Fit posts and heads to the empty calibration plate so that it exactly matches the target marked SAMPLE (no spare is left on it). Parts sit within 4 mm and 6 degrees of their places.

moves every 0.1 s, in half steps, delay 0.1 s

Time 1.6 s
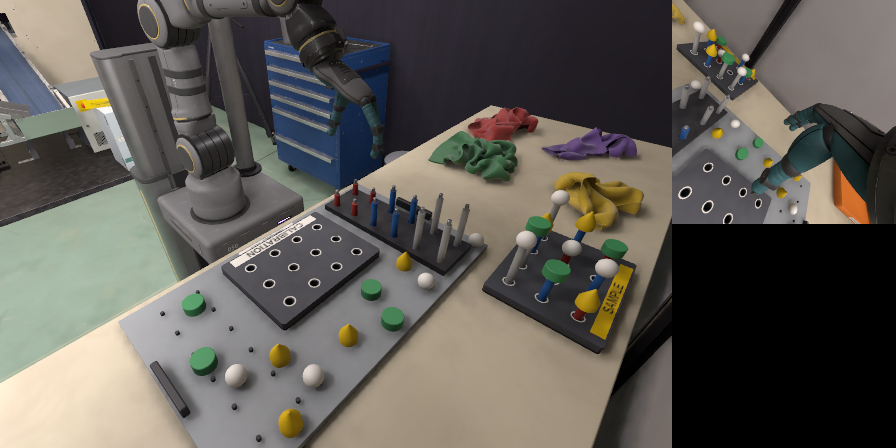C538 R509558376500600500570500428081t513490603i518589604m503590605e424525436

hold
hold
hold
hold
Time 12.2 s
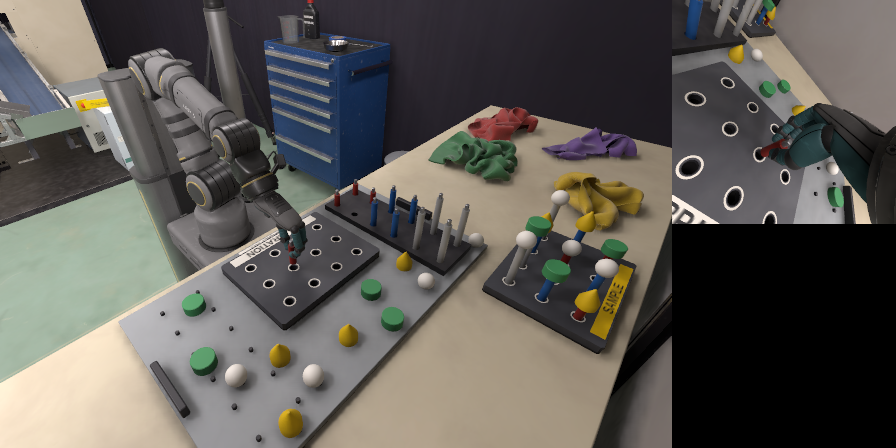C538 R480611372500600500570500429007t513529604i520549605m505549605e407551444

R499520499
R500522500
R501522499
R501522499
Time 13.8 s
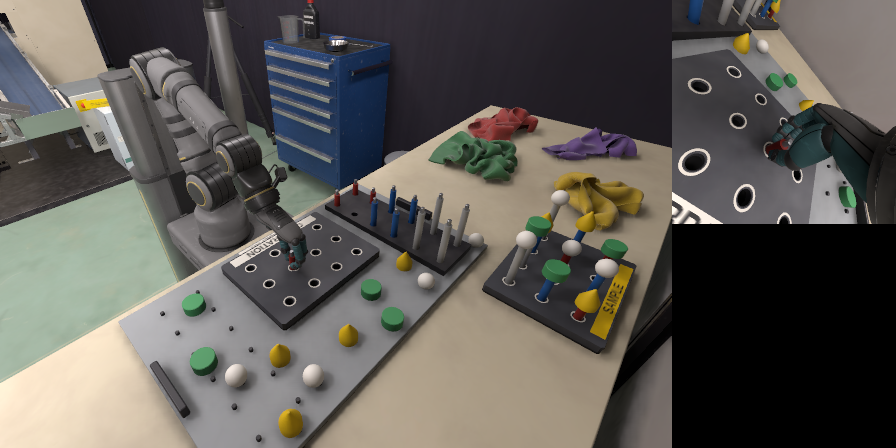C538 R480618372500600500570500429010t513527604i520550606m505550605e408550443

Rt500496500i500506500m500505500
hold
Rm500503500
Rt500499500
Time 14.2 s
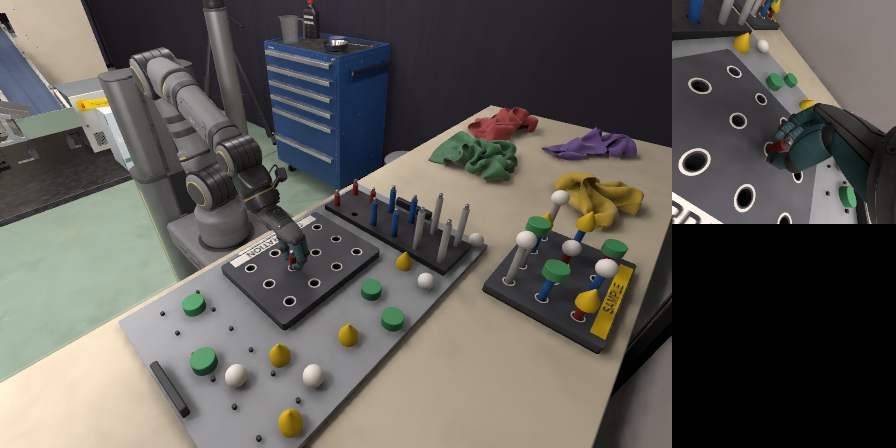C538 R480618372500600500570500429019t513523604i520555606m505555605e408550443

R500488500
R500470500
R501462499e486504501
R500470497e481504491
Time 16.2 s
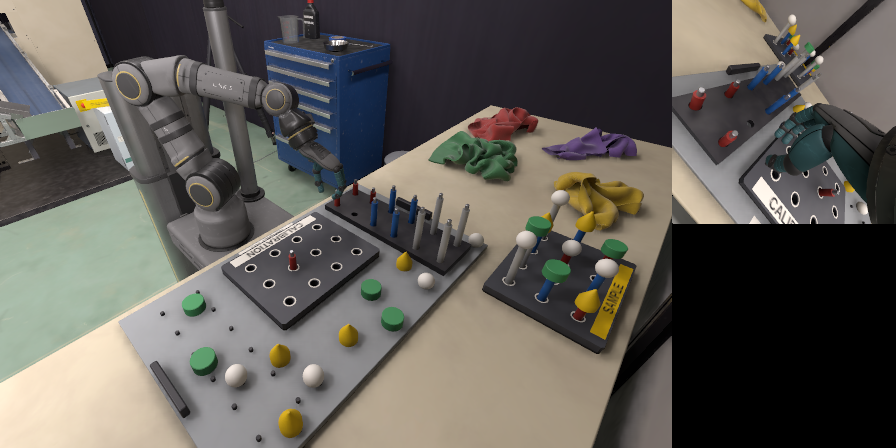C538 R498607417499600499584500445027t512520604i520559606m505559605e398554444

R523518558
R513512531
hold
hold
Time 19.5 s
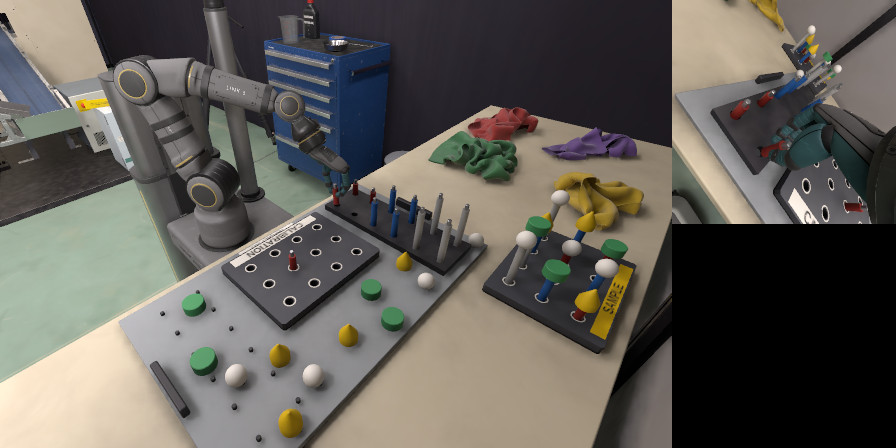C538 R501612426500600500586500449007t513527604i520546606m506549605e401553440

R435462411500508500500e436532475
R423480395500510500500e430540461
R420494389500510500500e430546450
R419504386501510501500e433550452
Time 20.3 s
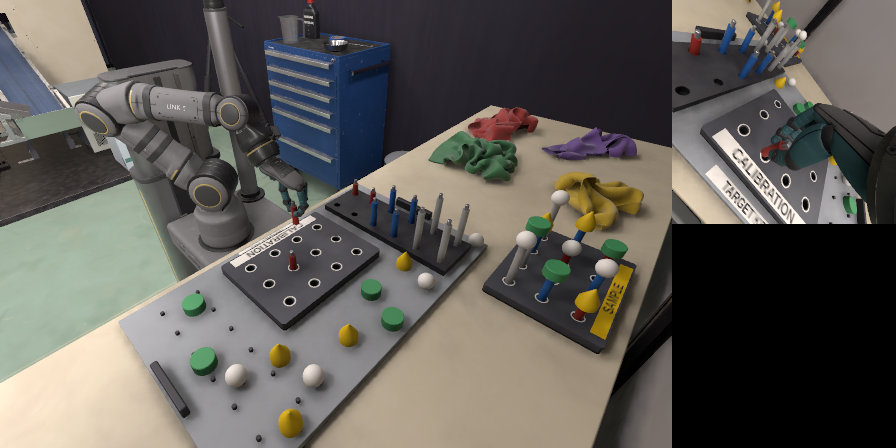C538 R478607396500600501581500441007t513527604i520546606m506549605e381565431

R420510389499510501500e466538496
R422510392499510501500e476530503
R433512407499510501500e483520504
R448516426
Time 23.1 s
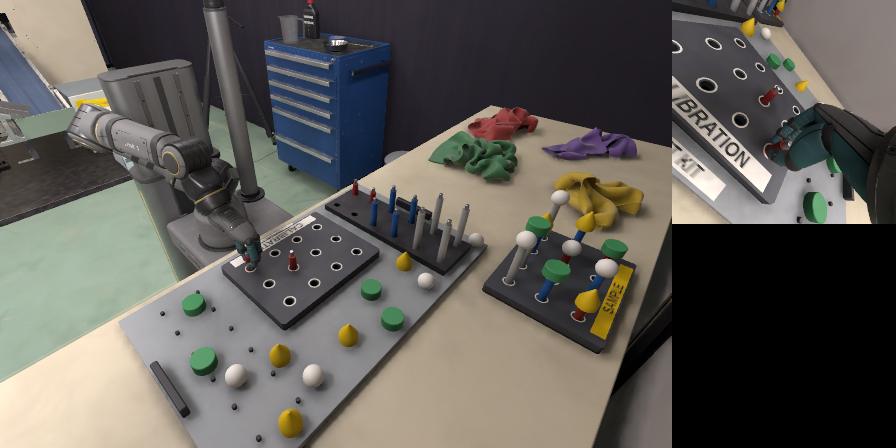C538 R459618371500600500576500435007t513528604i520546606m505549605e373574430

Rt499503499i500498499
Rt500501500i500499500m500499500
Rt501500500i500501500m500501500
Rt501499500i500502500
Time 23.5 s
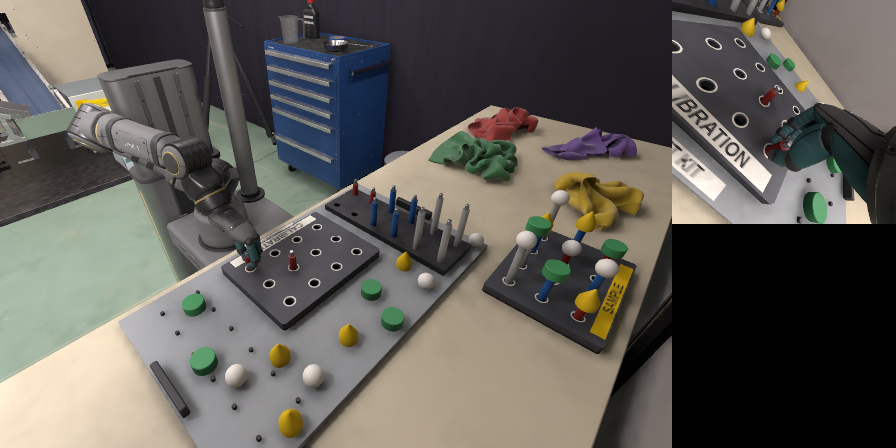C538 R459618371500600500576500435008t513527604i521547606m505549606e373574430

Rt501498500i500502500m500502500
Rt500497500i500503500m500503500
Rt500494500i499507500m500507500
Rt499496500i499508500
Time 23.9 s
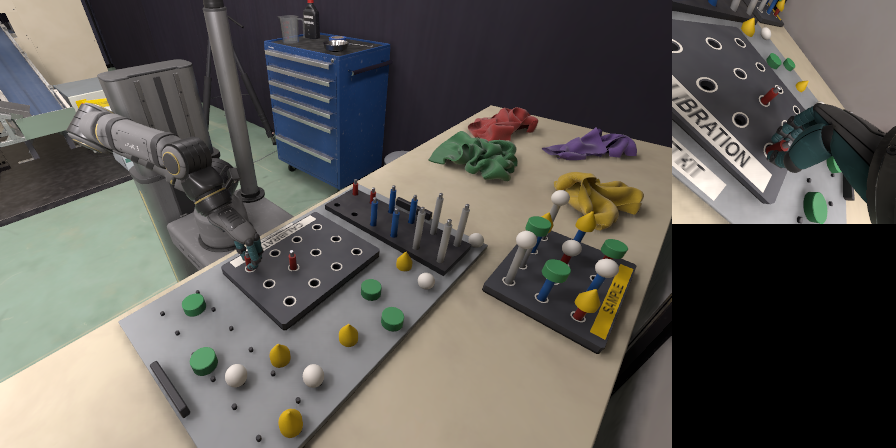C538 R459618372500600500576500435013t513525604i520550606m505552606e373574430

Rt500499501
hold
R501496499t500501500
R501478499
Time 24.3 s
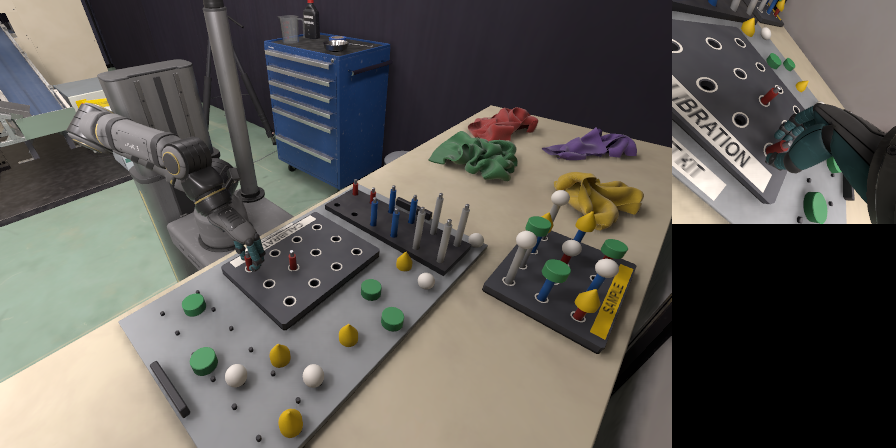C538 R459618372500600500576500435022t513522605i519557606m505557606e373574430

R504456501t500499500i501501500m501501500
R512436514500498500500t500497500i501502500m501502500
R524426530500494500500e508492488
R547436559500490500500e511486485
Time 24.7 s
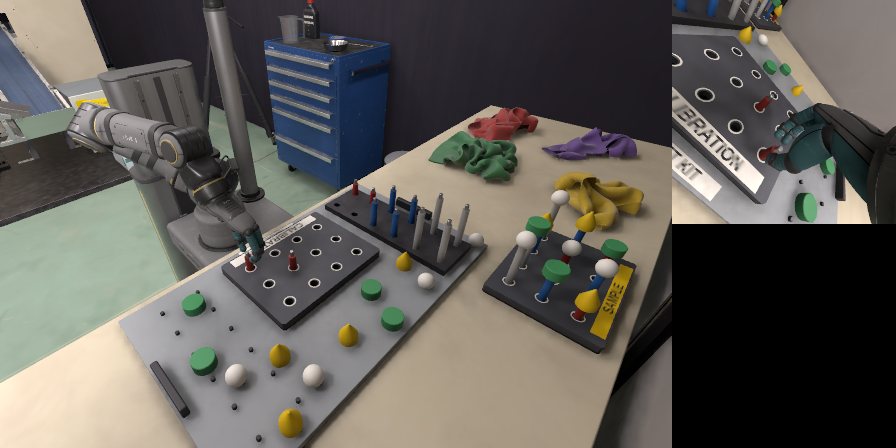C538 R460611372500600500576500435025t513521605i520558606m506558606e373574429

R566454585500488500500e518480484
R581478601500486500500e525472485
R588494612500484500500e530468484
R589504613501482499500
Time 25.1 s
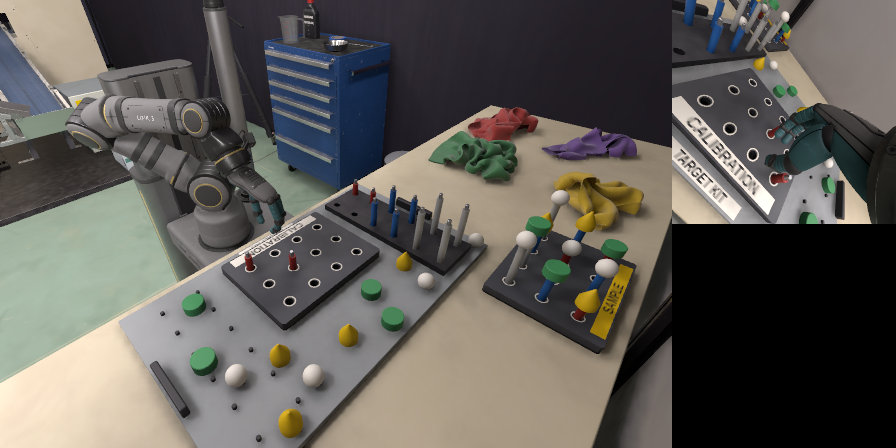C538 R470604385499600500580500440027t513520605i520559606m506559606e376571427

R589508616501482499500
R589510613501482499500
R589510613503484500500e565448488
R591510614503482500500e573446491
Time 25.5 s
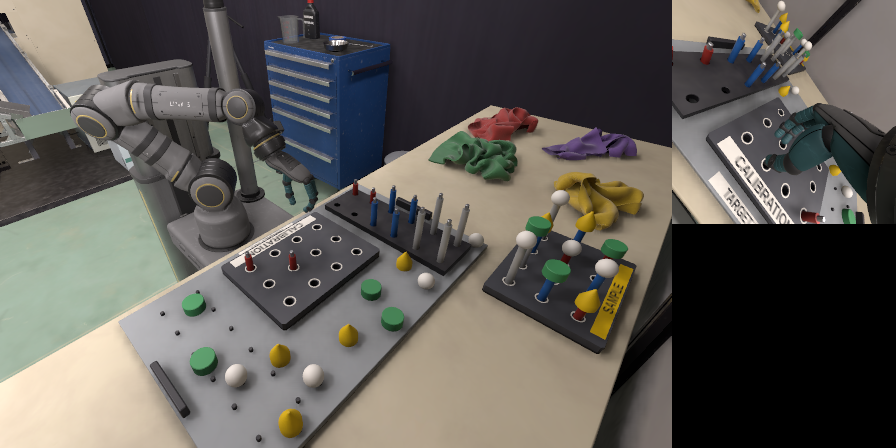C538 R484605403499600499585500448027t513520605i520559606m506559606e382564425

R591508614501482499500e579446496
R589510616501482499500e587448506
R589510616501482499500e591452513
R586512610501484499500
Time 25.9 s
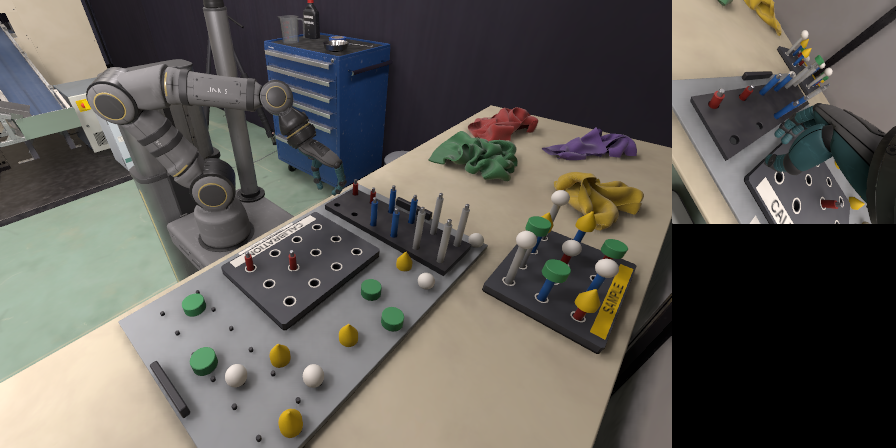C538 R499606420499600499590500456027t513520605i520559606m506559606e394556424

R582514604501484499500
R566516585501488499500
R550518561501490499500
R530514535
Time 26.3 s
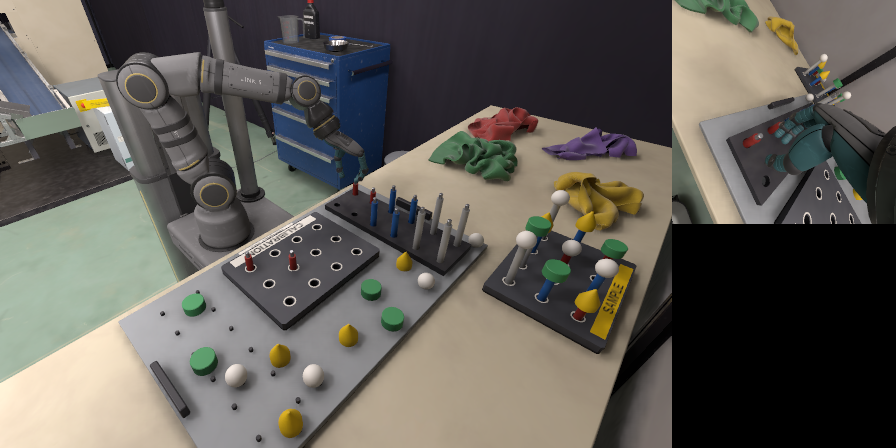C538 R511608436499600499593501463027t513520605i520559606m506559606e409550428

hold
hold
hold
hold
R500514497
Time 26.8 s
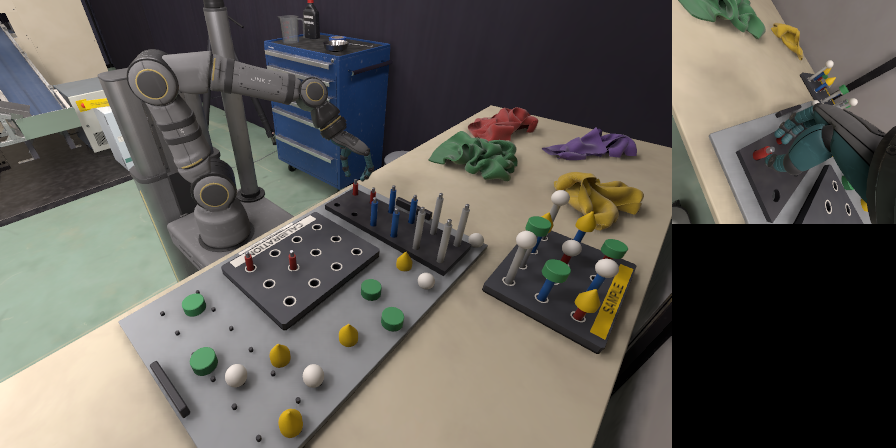C538 R514610439500600499594500465027t513520605i520559606m506559606e413549429

R500530497503500500500t500502500i499498500m500499500
R500542497m500498500
R500544497t500503500i500495500m500496500
R500536497500500500500t500505500i500493500m500494500
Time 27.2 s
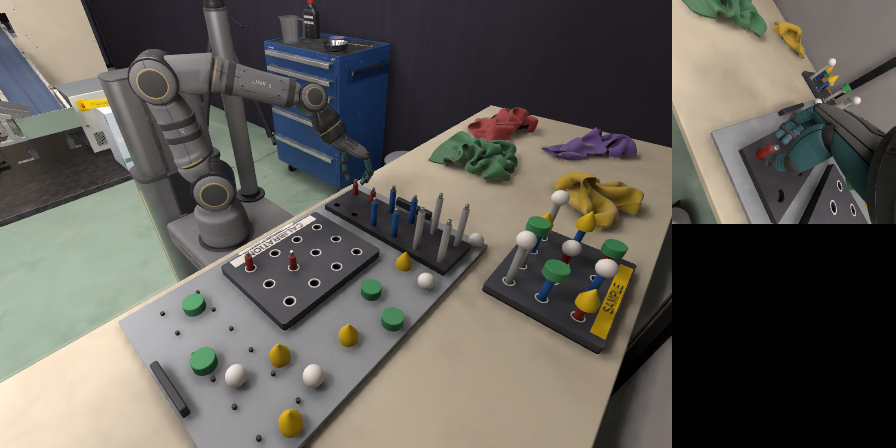C538 R514613439500600500594500465024t513521605i520557606m506558606e414548429

R500524497t500505500i500493500m500494500
R500514497t499505500i500493500m500494500
Rt499505500i500493500m500494500
Rt500505500i500492499m500494499
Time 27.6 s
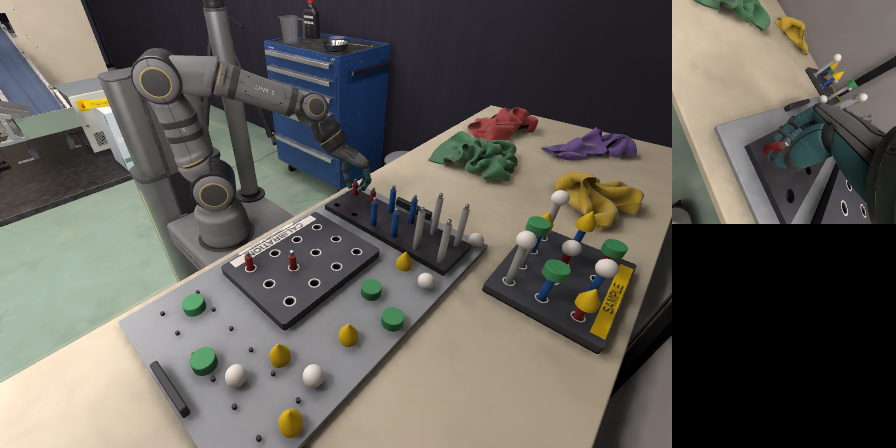C538 R514618439500600500594500465012t513526605i520550606m506551606e415548430

Rt500501499i500496498m500498499
Rt501506498i499496498m499498498
Rt501508498
hold
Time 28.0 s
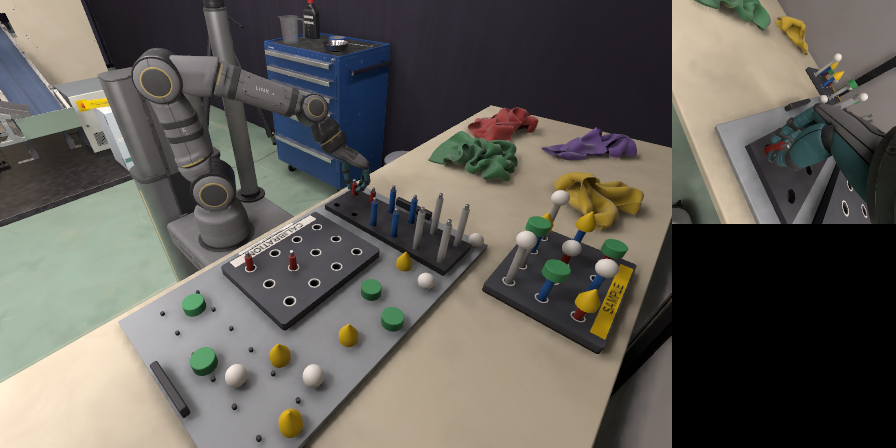C538 R514619439500600500594500465008t512526605i521546606m506548605e415548430

Rt501506498i499498499
Rt501504498
Rt501504499i499497499
hold
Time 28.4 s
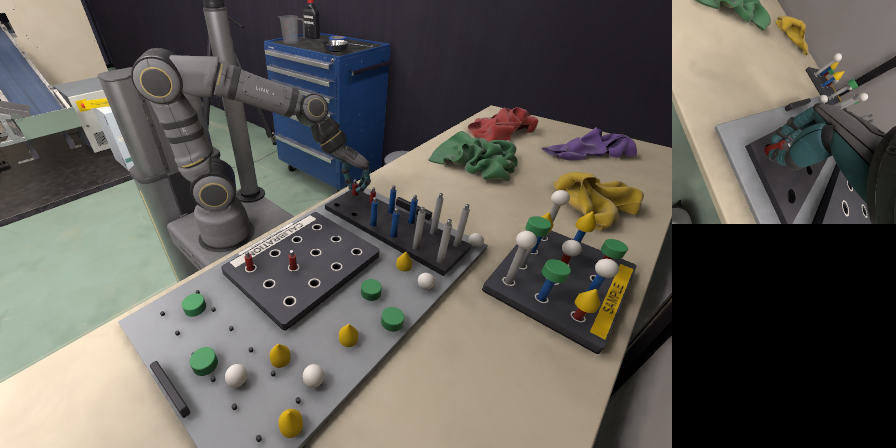C538 R514619439500600500594500465007t513528604i520546606m505549605e415548430

Rt500504499
R501490499
R501474499
R495454490500504500500
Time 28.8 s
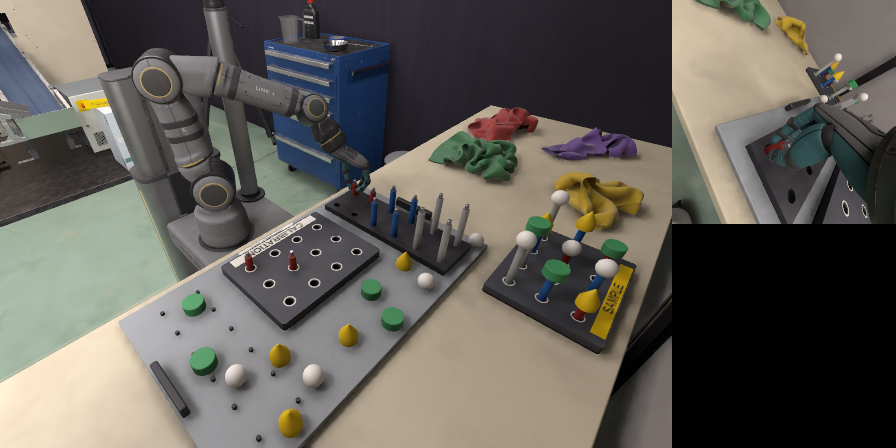C538 R514618439500600500594500465007t513528604i520546606m505549605e415548430

R485438475500510500500
R468438446500520500500
R449450416500534500500e440516483
R434472394500544500500
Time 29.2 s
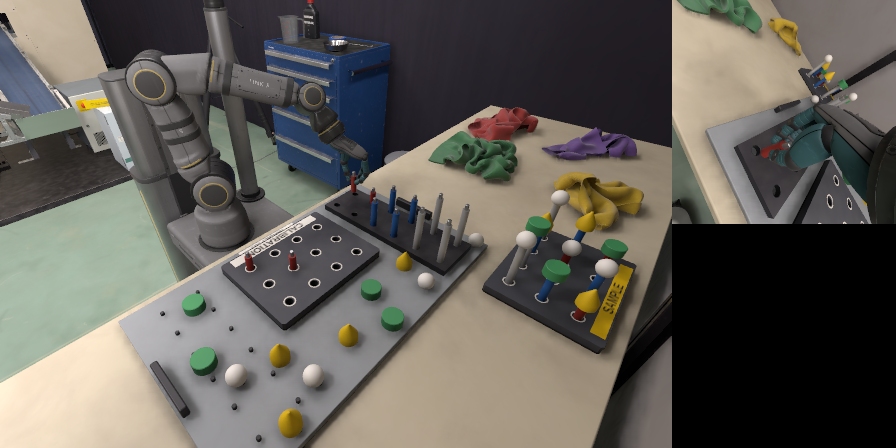C538 R512610436500600500592500461007t512527604i520546606m505549605e411549429

R425492381500550500500
R423504376500550500500t501506499
R425512378499550501500
R434516391499546501500
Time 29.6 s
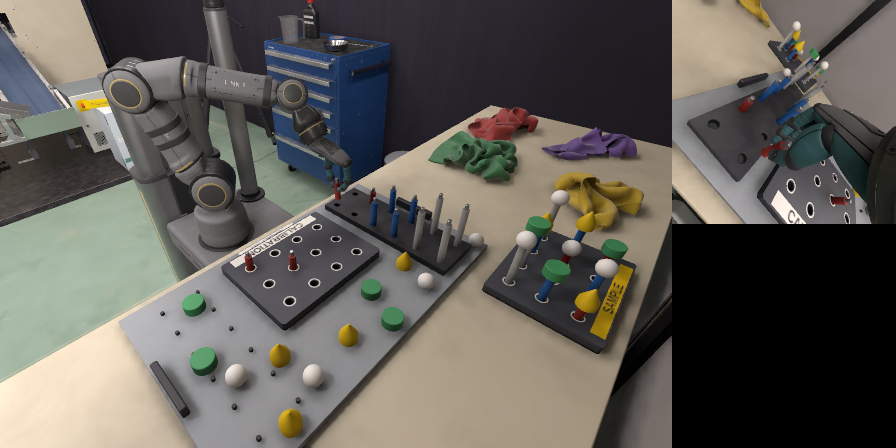C538 R503607422500600501582500443007t512527604i520546606m505549605e400552428

R446520413499536501500i499496499e472514513
R463518440499526501500
hold
hold
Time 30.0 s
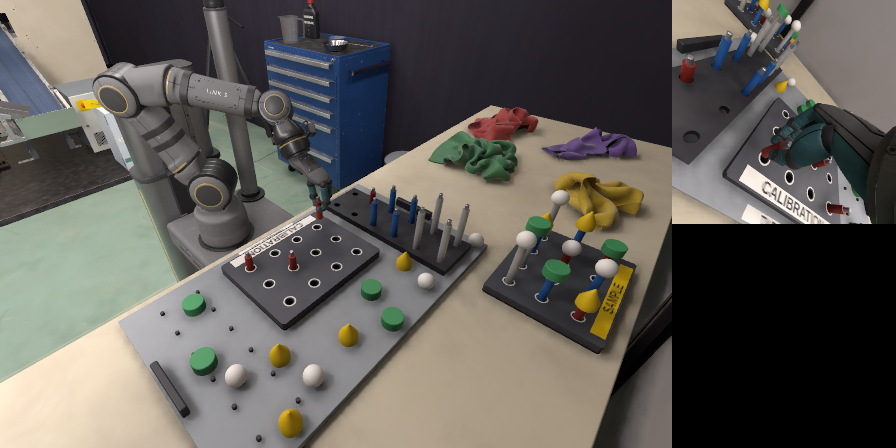C538 R492610405500600500566500425007t512528605i520546606m505549605e395555431

hold
Rt500505499i499497499m500498500
hold
hold
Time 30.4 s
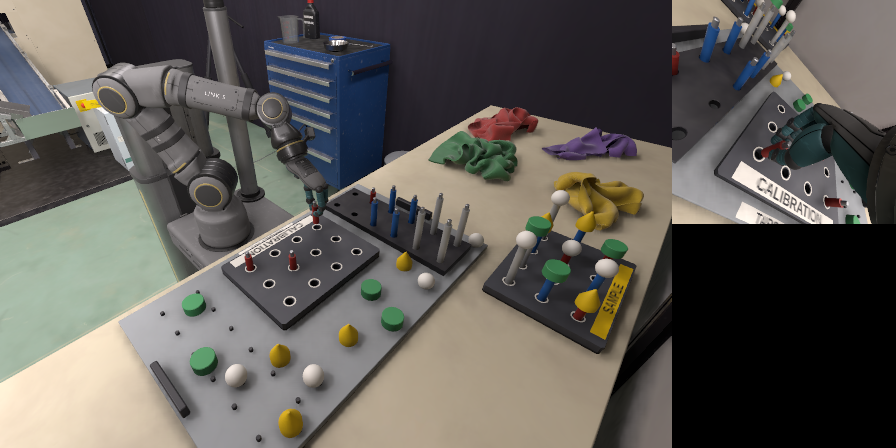C538 R491611403500600500563500423007t512528605i520546606m505549605e394555431

R501508499
R503516500
R503522500
R503522500
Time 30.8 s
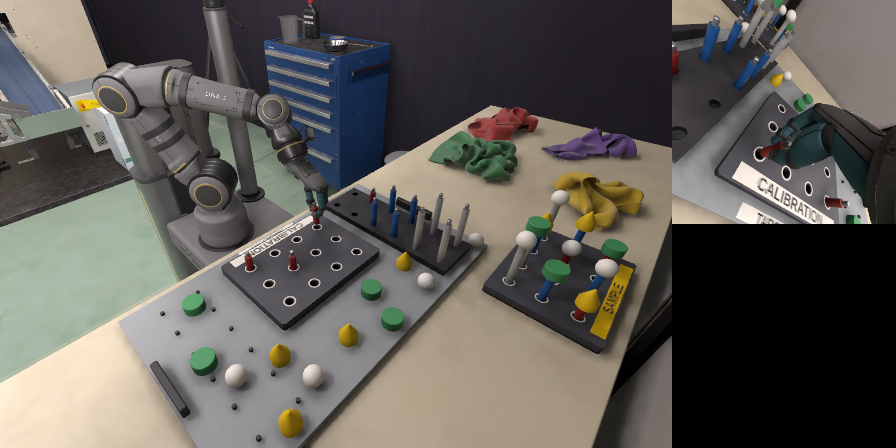C538 R491612404500600500563500423007t512528605i520546606m505549606e395555431

R501522499
R501522499
R501522499
R501522499
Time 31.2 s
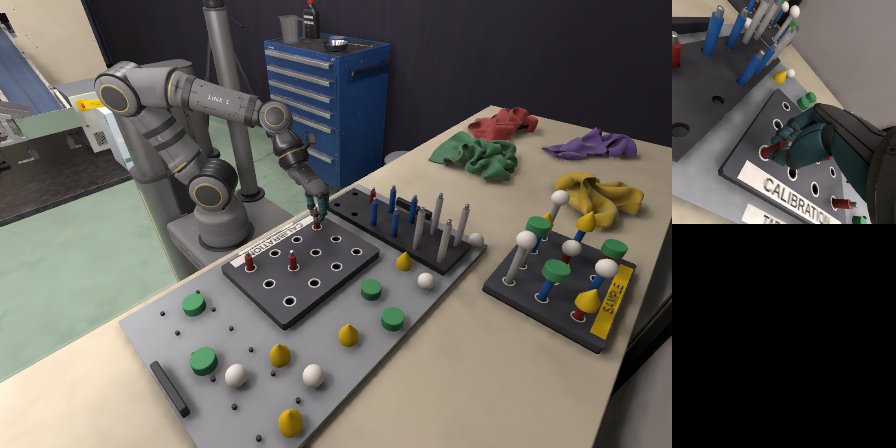C538 R491615404500600500563500423007t512528605i520546606m505549606e396554432

hold
R500508497
hold
hold
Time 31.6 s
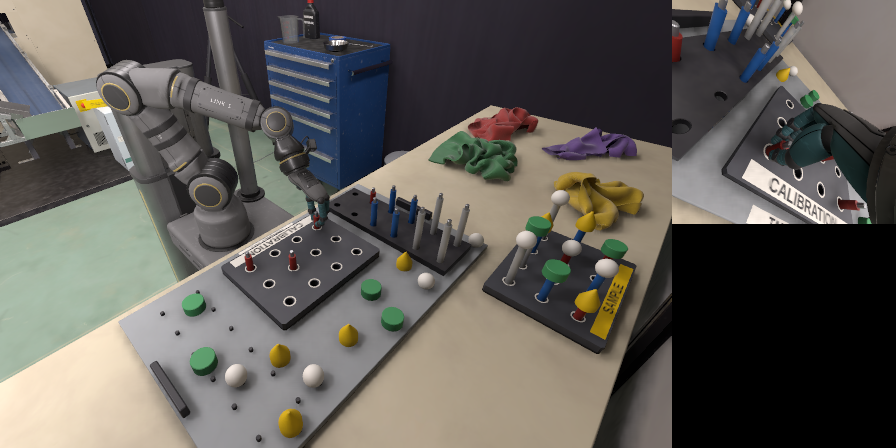C538 R491618404500600500563500423007t512528605i520546606m505549606e396554432

Rt501504499i500498499
Rt500501500i500499500m500499500
Rt500499500i500501500m500501500
Rt500499500i500501500m500502500
Rt500498500i500502500m500502500
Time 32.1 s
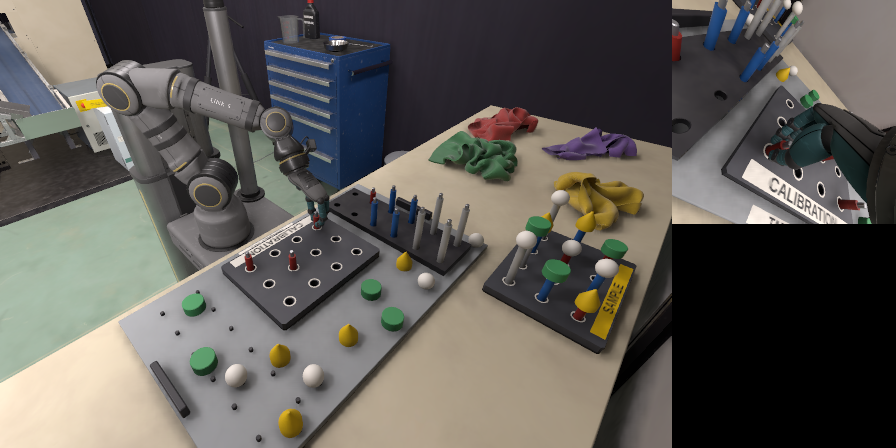C538 R491618404500600500563500423008t512527605i520546606m505550606e396554432

Rt500497500i500503500m500503500
Rt500495500i499507500m500505500
R501500499i499509500m500505500
Rt501498500i500507500
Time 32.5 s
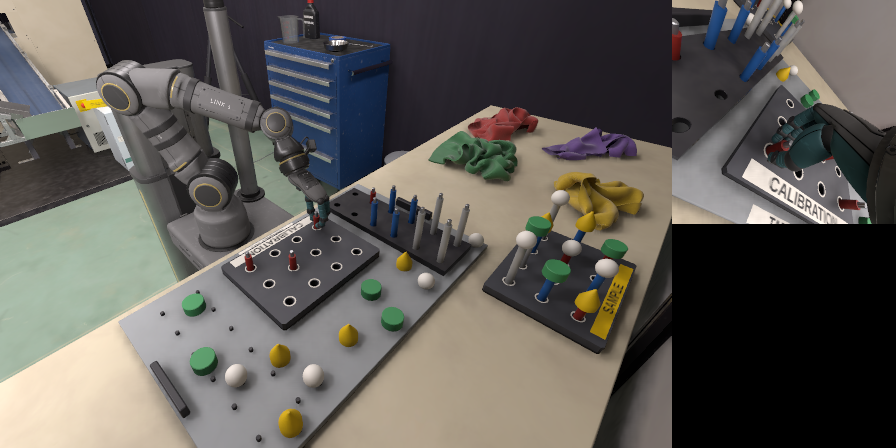C538 R491618404500600500563500423015t512524605i520550606m505553606e396554432

Rm500502499
hold
hold
R500496500
R500480500
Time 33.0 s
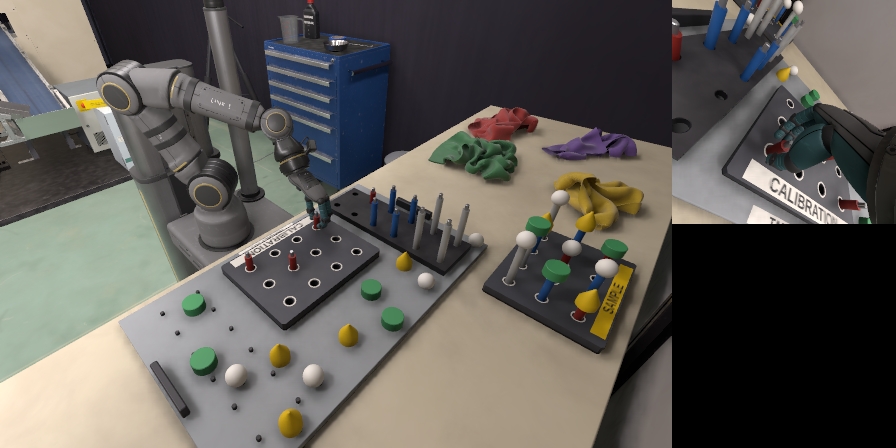C538 R491618404500600500563500423023t512522605i520557606m505557605e396554432

R500458497t500499499i500501499m500501500
R500430492t500493499i500507499m500507500
R496414480t500489500i500511500m500511501
R488422451501496501500m500509500e484512485
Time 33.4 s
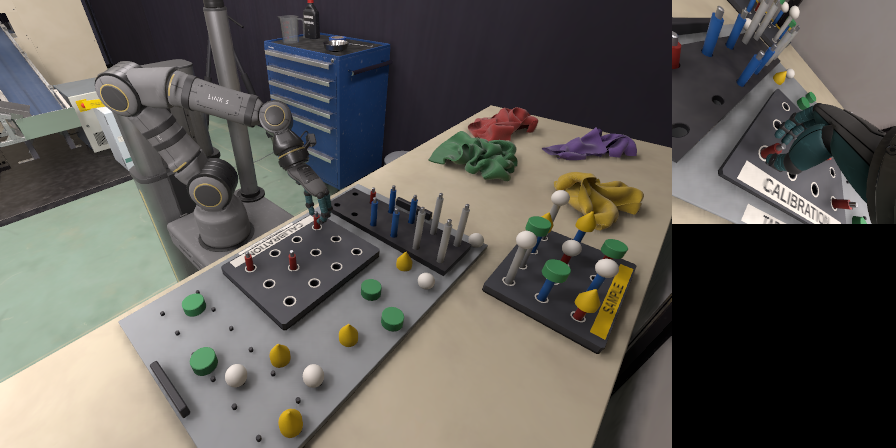C538 R491613403500600500563500423026t512520604i520559605m505559605e395555432

R476442419e482512481
R469472388501494501500
R464496370500492500500
R462512363500492500500
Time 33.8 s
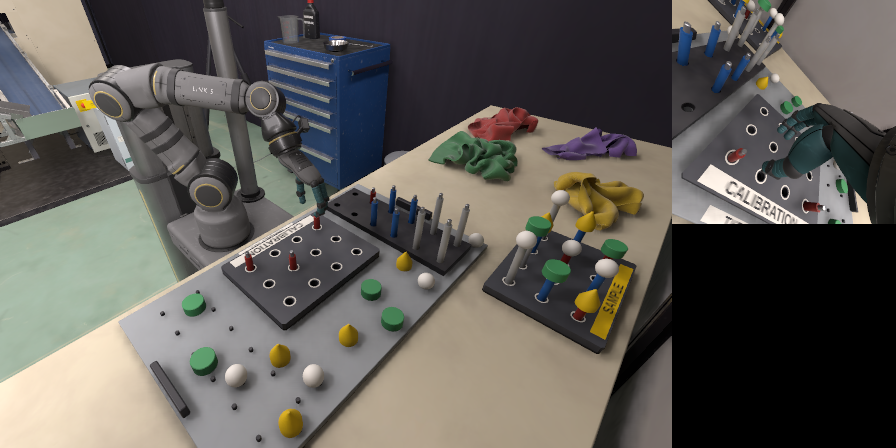C538 R488603394500600501565501424044t512511605i520568606m505568605e393556429

R461520362499492499500
R461524362499492499500e506502470
R461524362499492499500e509502460
R461526362e513502450
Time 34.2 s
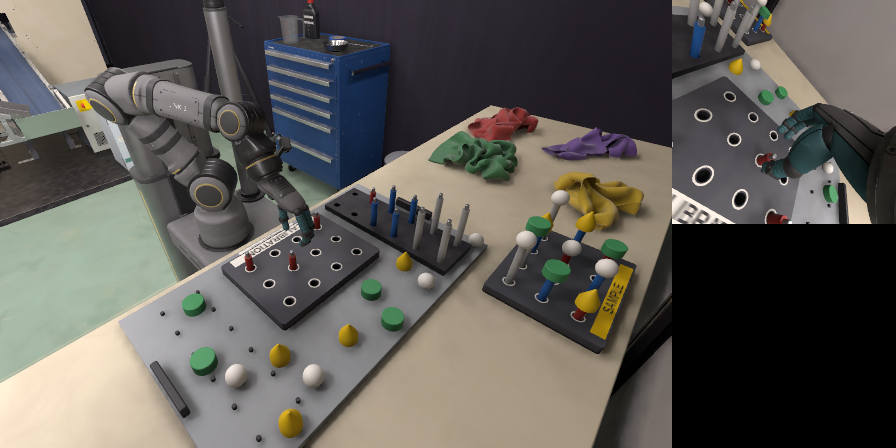C538 R481605373500600501568501427044t512511605i520568606m505568605e392557426

R461526362499494501500e516504444
R461526362497494500500e515510436
R462524360497492500500
R462524360497492500500
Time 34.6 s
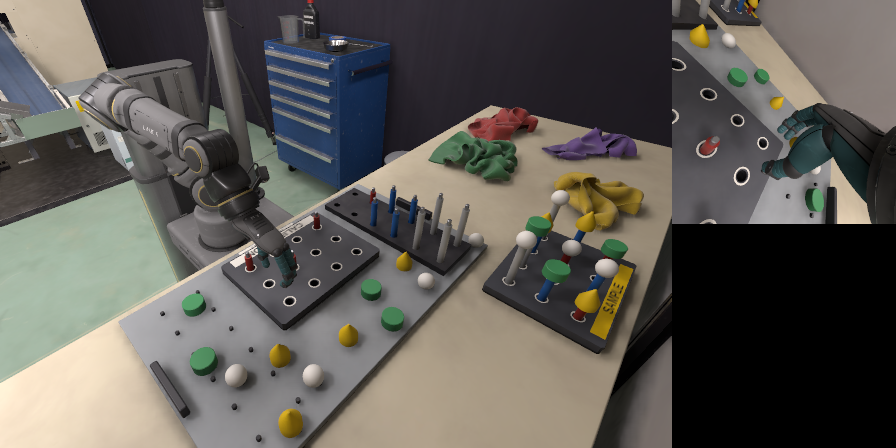C538 R475609352500600501571501430044t512511605i520568606m505568605e394558417

R462524360497492500500
R462526366499492501500
R464528376
R472530399500496500500
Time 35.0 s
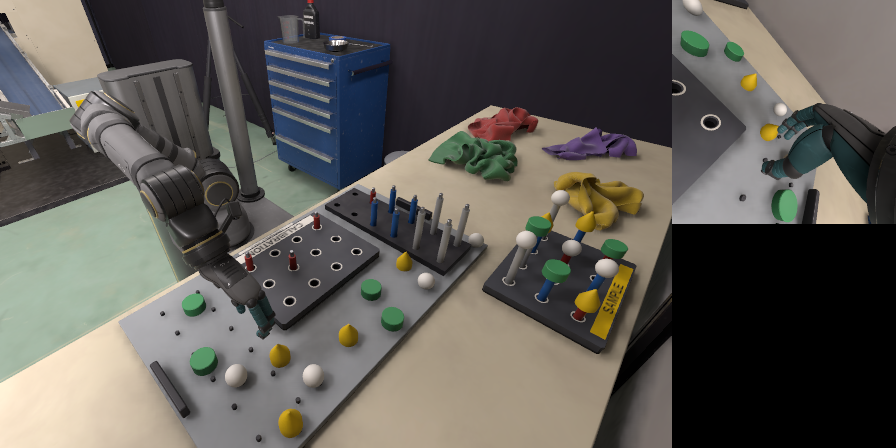C538 R468612330500600501574501433044t512511605i520568606m505568605e395563404

R481528426
R491520457499498499500
R496510478
hold
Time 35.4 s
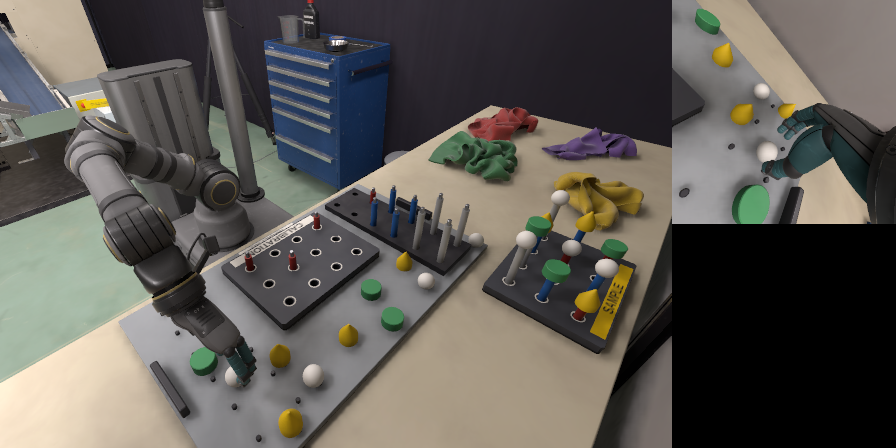C538 R464617317500600501576501435044t512511605i520568606m505568605e396569395

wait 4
R501500501
hold
hold
hold
